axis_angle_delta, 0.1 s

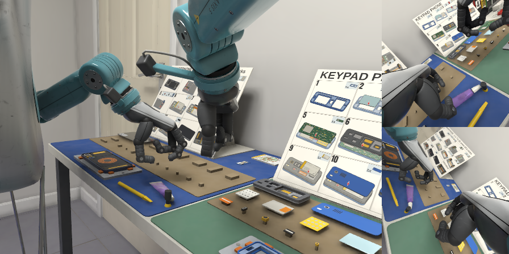R 371 -230 111, 0 0 -100, 87 49 0, 9, tips 17 30 106, 18 65 108, 6 44 74. L 372 -70 52, 0 -18 -98, -98 20 -4, 17, tips 17 -24 106, 17 -69 108, 6 -43 75. Base. Camera 33 -585 252, 62 77 -19, 78 -62 4

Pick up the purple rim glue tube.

right position: 0.0 0.1 0.0; rotation: 0.30 0.70 -0.65 0.1; gripper: 0.9; thumb: 0.0 -0.1 0.0; index: 0.0 0.0 0.0; middle: 0.0 0.0 0.0
left position: -0.7 -1.3 -0.8; rotation: 0.99 -0.11 -0.09 8.3; gripper: 1.7; thumb: 0.0 0.0 0.0; index: 0.0 0.1 0.0; middle: 0.0 0.0 0.0
base: 0.0 0.0 0.0
